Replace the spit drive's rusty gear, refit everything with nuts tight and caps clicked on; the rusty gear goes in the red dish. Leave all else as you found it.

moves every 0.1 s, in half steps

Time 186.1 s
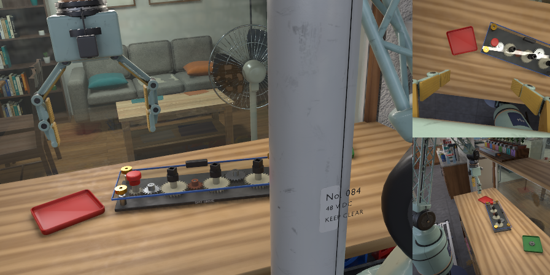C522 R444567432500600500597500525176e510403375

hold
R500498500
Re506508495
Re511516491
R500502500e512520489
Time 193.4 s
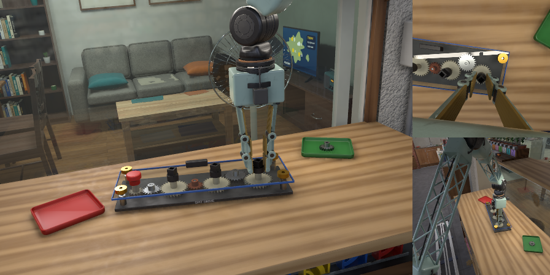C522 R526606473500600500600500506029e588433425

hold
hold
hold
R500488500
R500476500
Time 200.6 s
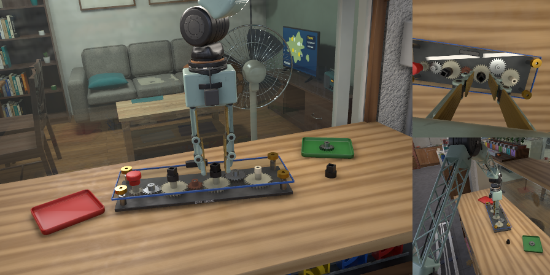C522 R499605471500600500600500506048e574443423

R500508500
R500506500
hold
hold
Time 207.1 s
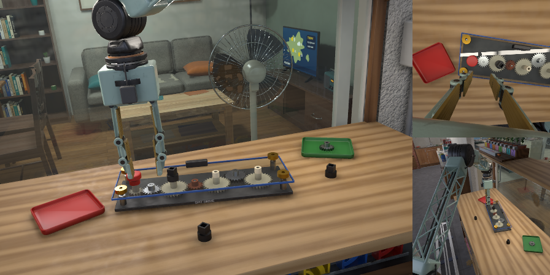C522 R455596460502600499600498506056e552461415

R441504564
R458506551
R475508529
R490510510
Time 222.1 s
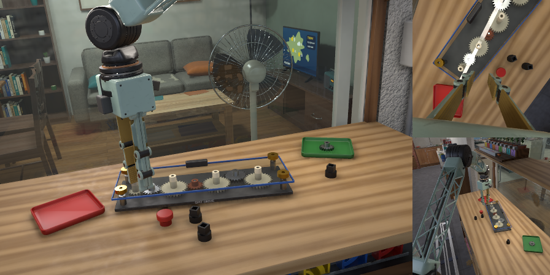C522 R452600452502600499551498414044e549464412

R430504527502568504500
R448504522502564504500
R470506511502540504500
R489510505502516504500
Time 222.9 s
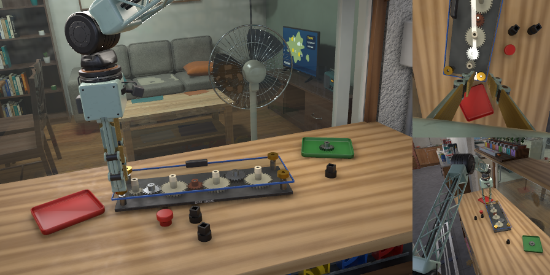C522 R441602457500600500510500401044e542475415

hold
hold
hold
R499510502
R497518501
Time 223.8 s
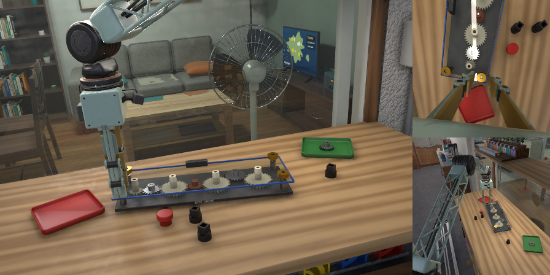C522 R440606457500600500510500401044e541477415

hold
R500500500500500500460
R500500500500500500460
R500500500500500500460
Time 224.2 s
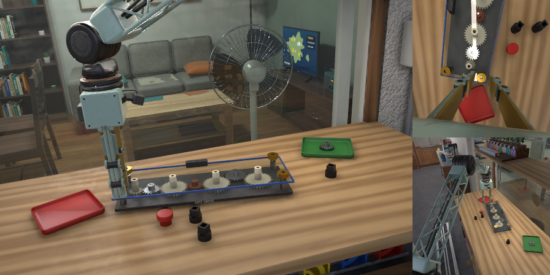C522 R440607457500600500510500401037e541477415

R500500500500500500460
R500500500500500500469
hold
hold
hold
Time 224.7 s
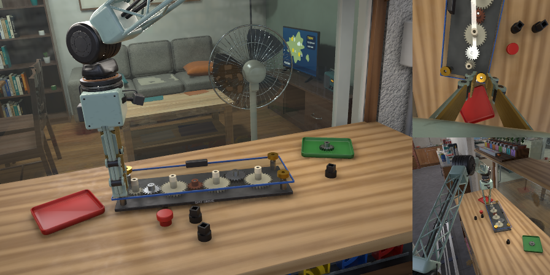C522 R440607457500600500510500401028e541477415

R500498500500466500500
R500498500500430500500
R500498500500416500500
R500498500500416500500
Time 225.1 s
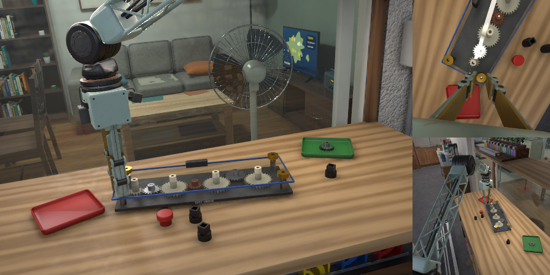C522 R440607457500600500549500413028e541477415

R500498500500418500500
R500498500500416500500
R499498502500416500500
R499498502500416500500
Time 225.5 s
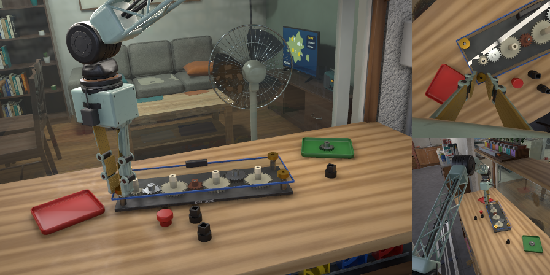C522 R440607457500600500590500457028e541477415

R499498502500418500500
R499498502500416500500
R499498502500416500500
R499498502500416500500
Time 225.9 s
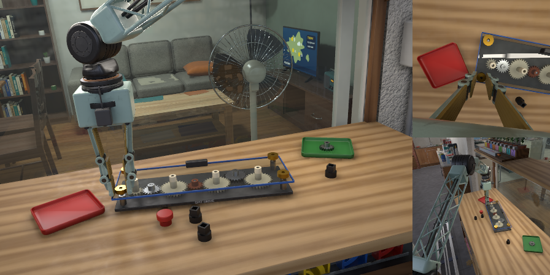C522 R441607457500600500598500518028e541477415

R499498502500418500500
R498498503500416500500
R498498503500416500500
R496498502500416500500
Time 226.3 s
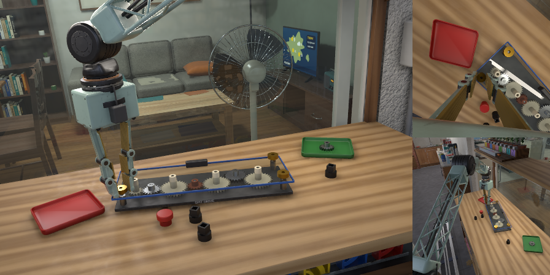C522 R441607457501600500570500571028e541477415

R497498501502416501500
R497498501502416501500
R497498501501416503500
R497498501500416500500
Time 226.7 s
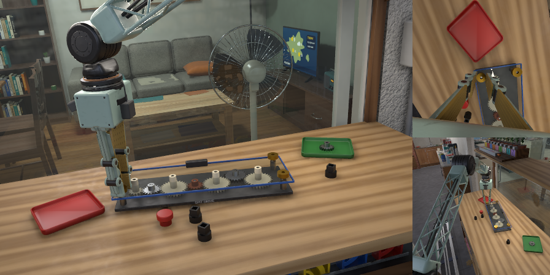C522 R441607457500600500516500599028e541477415

R497498501500416500500
R497498501500418500500
R497498501501418503500
R496498499499416502500
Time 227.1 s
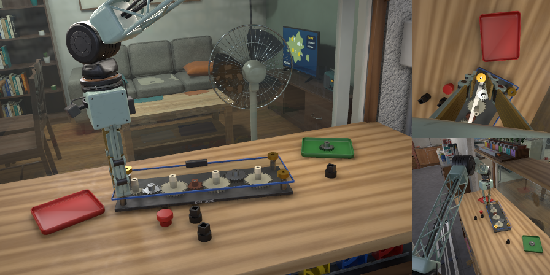C522 R441607457501600500456500590028e541477415

R496498499499416502500
R496498499500416500500
R498498499500416500500
R498498499499416502500
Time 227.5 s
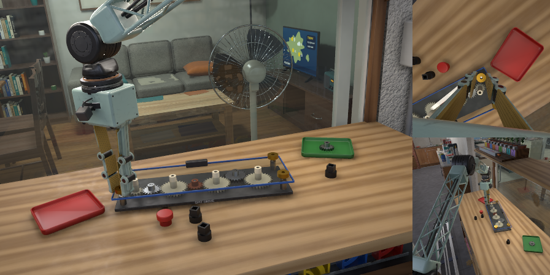C522 R441607457500600501412500547028e541477415

R498498499499416502500
R498498499500416500500
R498498499500416500500
R498498499500416500500
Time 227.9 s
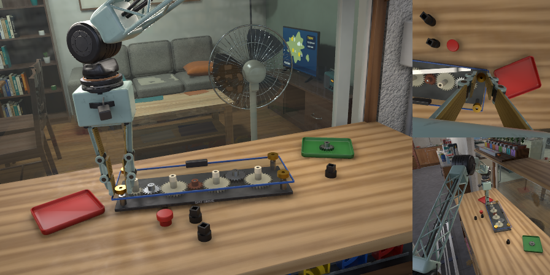C522 R440606457500600500401500487028e541477415

R498498499500416500500
R499498497500416500500
R499498497500420500510
R499498497500448500508
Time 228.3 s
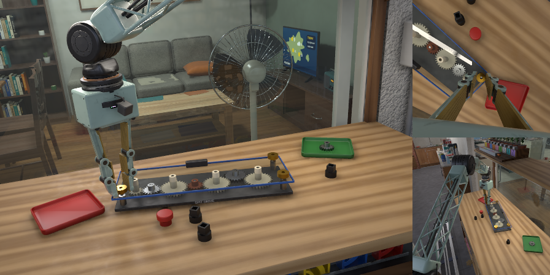C522 R440606457500600500426500432028e541477415

hold
R500500500500498500500
R500502500500504500500
R500502500500532500500
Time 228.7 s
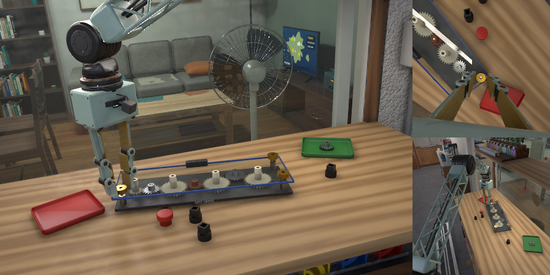C522 R440606457500600500432500426037e541476415

R500500500500564500500
R500500500500580500500
R500500500500584500500
R500500500500584500500
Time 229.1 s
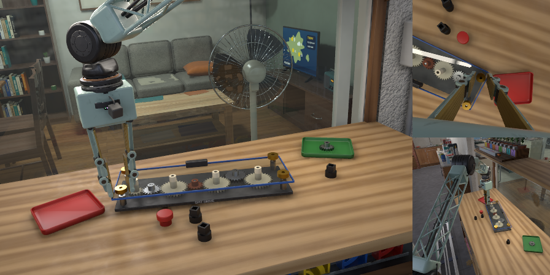C522 R440606457500600500404500471036e541477415

R500500500500584500500
R500500500500584500500
R500500500500584500500
R500500500500584500500
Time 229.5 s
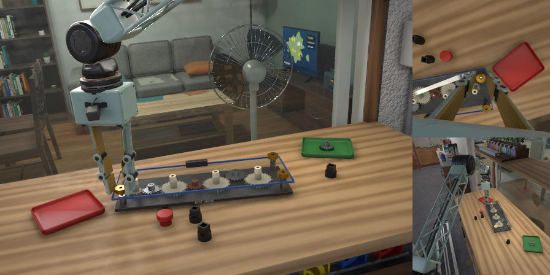C522 R440606457500600500405500532036e541477415

R500500500500582500500
R500500500500584500500
R500500500500584500500
R500500500500584500500
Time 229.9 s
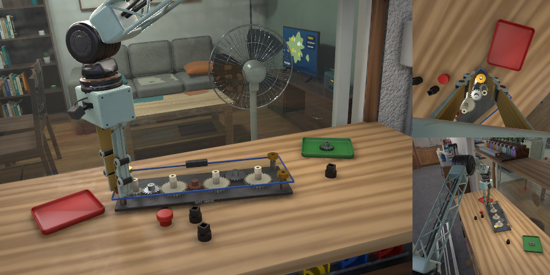C522 R440606457500600500442500581036e541477415

R500498500500584500500
R500500500499584502500
R500502500499584502500
R502500501500582500500
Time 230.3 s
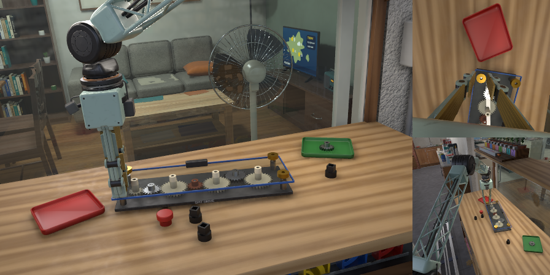C522 R440606457500600500500500600036e541477415

R500500500500582500500
R500500500500584500500
R500500500500584500500
R500500500500584500500
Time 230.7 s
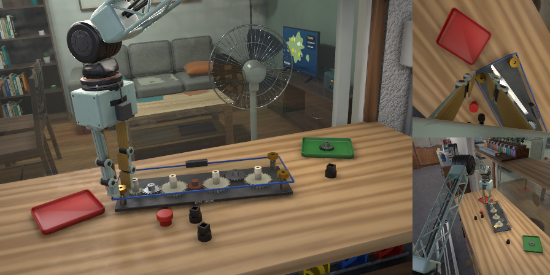C522 R440606457500600500558500582036e541476415

R500500500500584500500
R500500500500584500500
R500500500500582500500
R500500500500582500500
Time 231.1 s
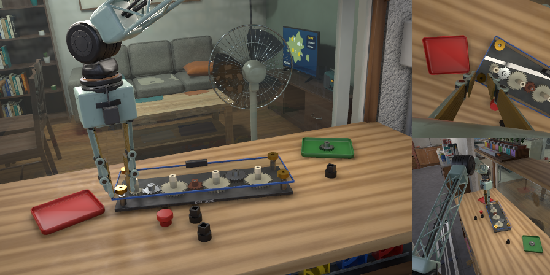C522 R440606457500600500594500533036e541477415

R500500500500584500500
R500500500500584500500
R500500500500582500500
R500500500499584502500
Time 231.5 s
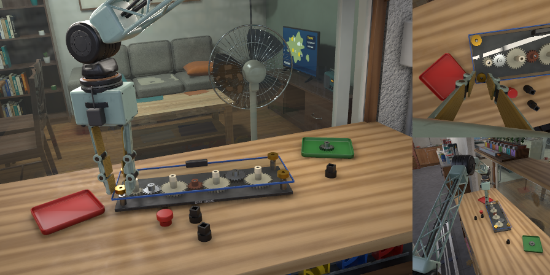C522 R440606457500600500596500472036e541477415

R500500500499584502500
R500500500500584500500
R500500500500582500500
R500500500500564500500
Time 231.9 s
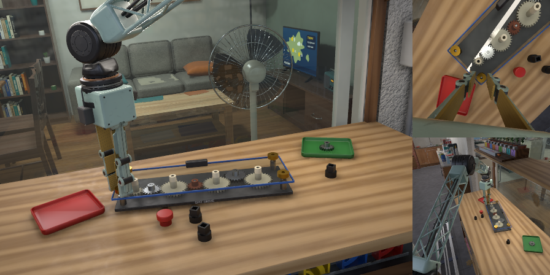C522 R440606457500600500562500422036e541477415

R500498500500532500500
R500500500500508500500
hold
R500500500500500500463
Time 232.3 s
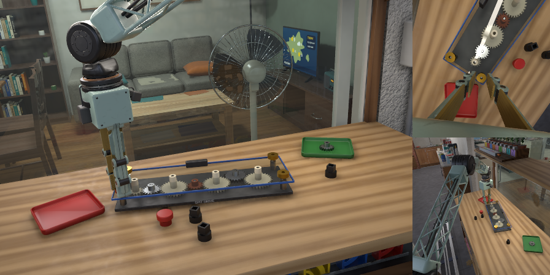C522 R440606457500600500550500413037e541477415

hold
hold
hold
hold
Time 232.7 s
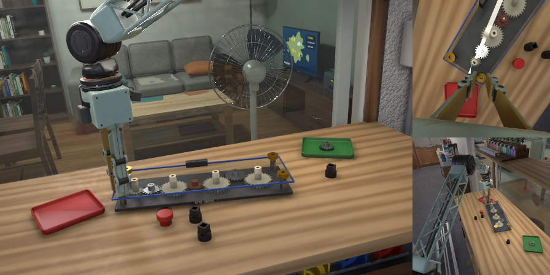C522 R440606457500600500550500413028e541477415

hold
hold
hold
R500500500500464500500
R500500500500430500500
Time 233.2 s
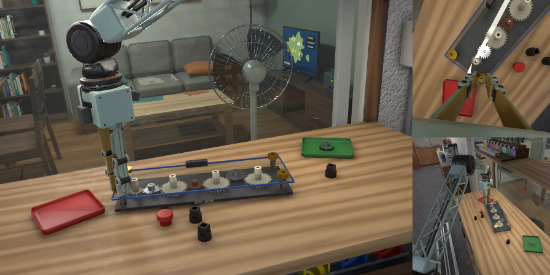C522 R440606457500600500564500423027e541477415

R500500500500416500500
R499500502500418500500
R499500502500416500500
R499500502500416500500
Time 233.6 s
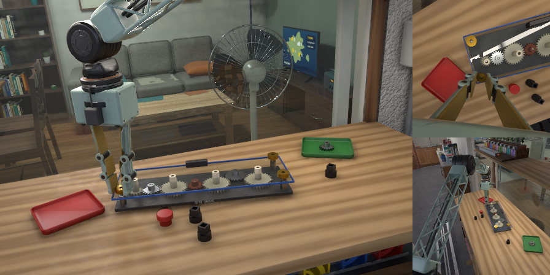C522 R440606457500600500597500475027e541477415

R499500502500416500500
R499500502500416500500
R499500502500418500500
R499500502502416501500
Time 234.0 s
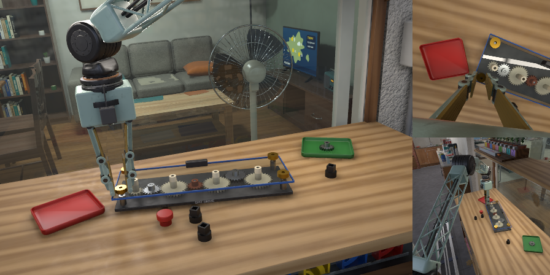C522 R441606457500600500594500535027e541477415

R498500499502416501500
R498500499500416500500
R497500501500418500500
R499500502500416500500
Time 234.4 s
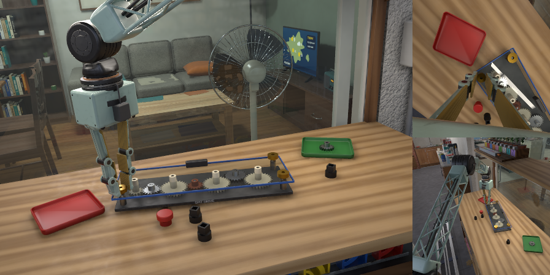C522 R441606457500600500556500583026e541477415

R499500502500416500500
R498500499500416500500
R498500499500416500500
R498500499500416500500
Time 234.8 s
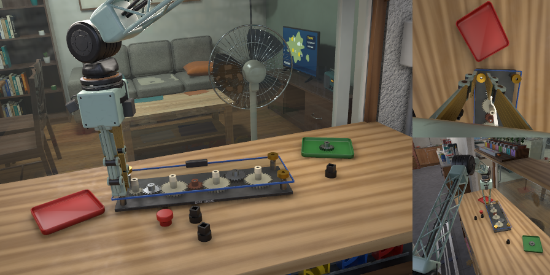C522 R441606457500600500497500600026e541477415

R497500501500416500500
R497500501500416500500
R497500501500416500500
R498500499500418500500
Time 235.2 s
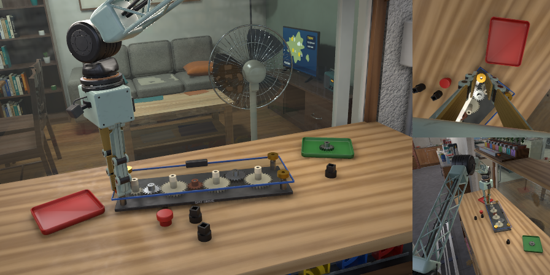C522 R441606457500600500439500580026e541477415

R498500499500418500500
R498500499500416500500
R497500501500416500500
R497500501500416500500
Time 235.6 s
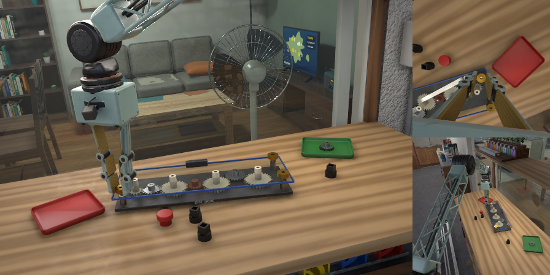C522 R441606457500600500405500530026e541476415

R497500501500416500500
R498500499500416500500
R498500499500416500500
R498500499500418500500
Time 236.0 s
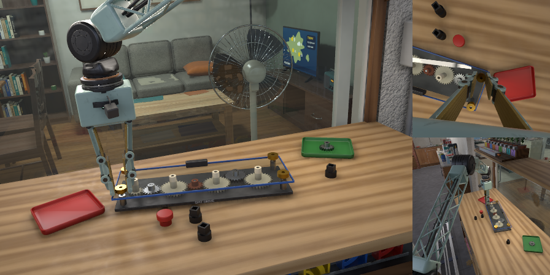C522 R441606457500600500405500469026e541476415

R497500501500418500500
R497500501500416500510
R498500499500436500500
hold
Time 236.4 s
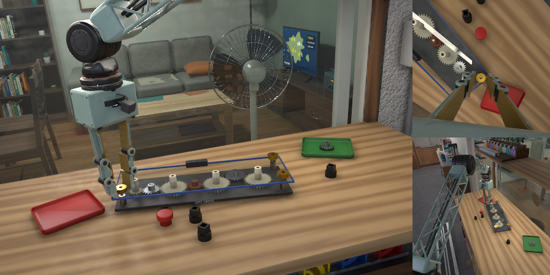C522 R440606457500600500432500426037e541477415

R500500500500494500500
hold
R500500500500522500500
R500500500500556500500
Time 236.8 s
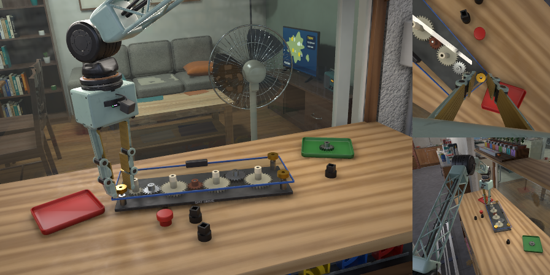C522 R440606457500600500425500434037e541477415

R500500500500578500500
R500500500500584500500
R500500500500584500500
R500500500500584500500
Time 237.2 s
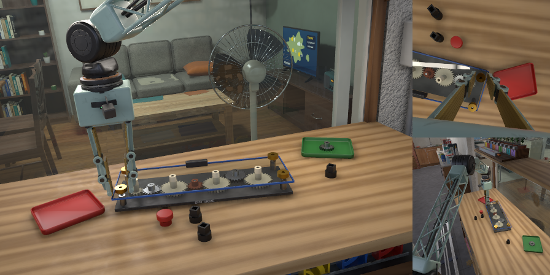C522 R440606457500600500401500490037e541477415

R500500500500584500500
R500500500500582500500
R500500500500582500500
R500500500500584500500
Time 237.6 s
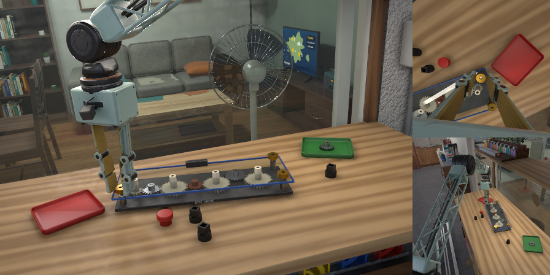C522 R440606457500600500413500549037e541477415

R500500500500584500500
R500500500500584500500
R500500500500584500500
R500500500500584500500
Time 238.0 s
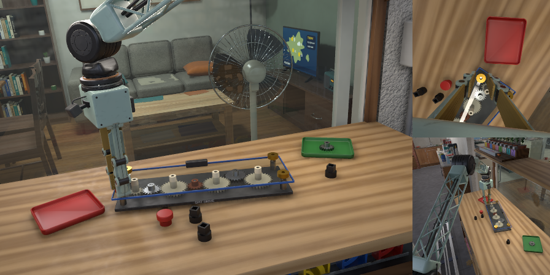C522 R440606457500600500458500591037e541476415

R500500500500584500500
R500500500500582500500
R500500500500584500500
R500500500500584500500
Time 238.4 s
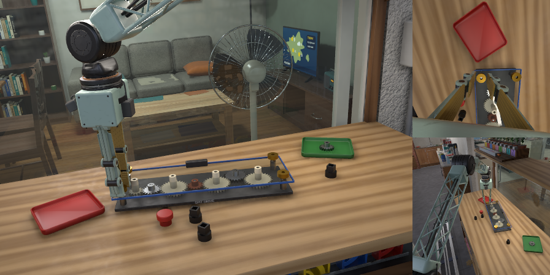C522 R440606457500600500519500598037e541477415

R500500500500582500500
R500500500500582500500
R500500500500584500500
R500500500500584500500
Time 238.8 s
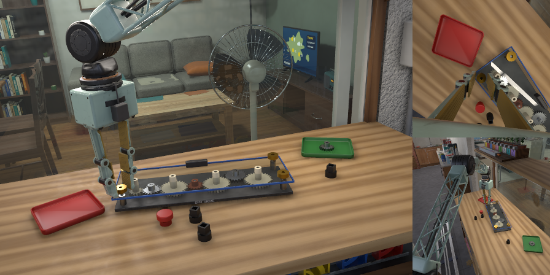C522 R440606457500600500572500569037e541477415

R500500500499584502500
R500500500499584502500
R500500500500582500500
R500500500500582500500
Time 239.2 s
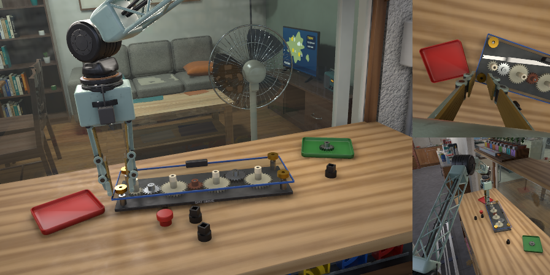C522 R440606457500600500599500515037e541476415

R500502500500584500500
R502500501500584500500
R500500500500584500500
R500500500500580500500
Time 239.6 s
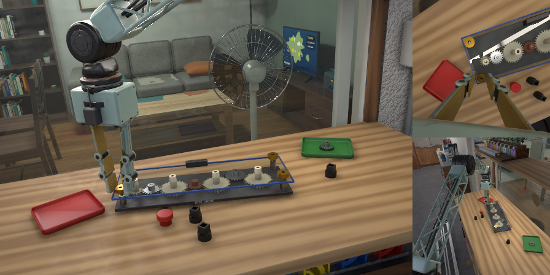C522 R440606457500600500589500455037e541477415

R500500500500552500500
R500500500500520500500
hold
R500500500500498500463
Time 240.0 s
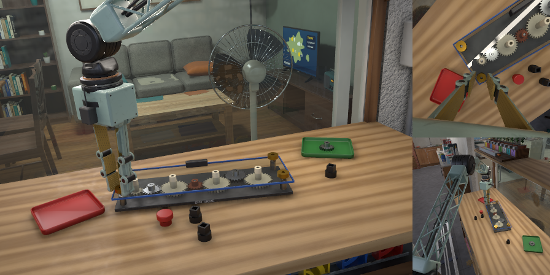C522 R440606457500600500581500441037e541476415

hold
hold
R500498500
hold
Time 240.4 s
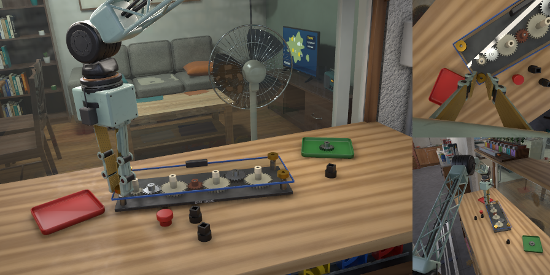C522 R440606457500600500581500441028e541477415

hold
hold
hold
R498498499500466500500
R498498499500432500500
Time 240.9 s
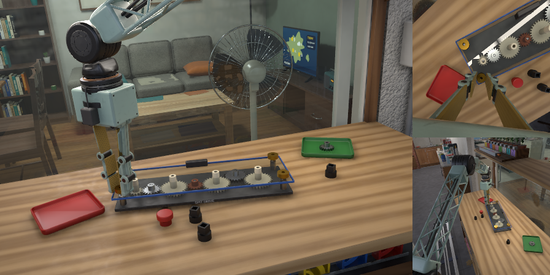C522 R440606457500600500589500455028e541477415

R499498502500416500500
R499498502500416500500
R499498502500416500500
R498498499500414500500
